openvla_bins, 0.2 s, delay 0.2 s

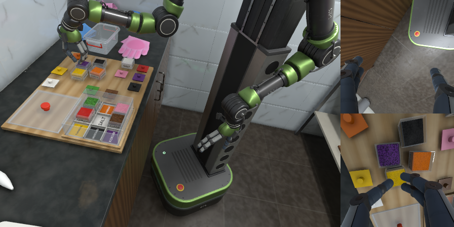R -407 -238 977, 0 72 69, 98 15 -16, 13, tips 0 -16 146, 12 14 147, -12 14 147. L 186 143 951, -45 72 52, 80 8 59, 126, tips 0 75 145, 12 -74 147, -12 -74 147. Base. Camera 1537, 12 -70 -71

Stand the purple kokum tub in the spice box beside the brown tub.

124 126 136 128 128 128 27 128 128 128 128 128 128 128 128 128 128 128 128 128 128 128 255 128 128 128 128 128 128 128 128 128 128 128 128
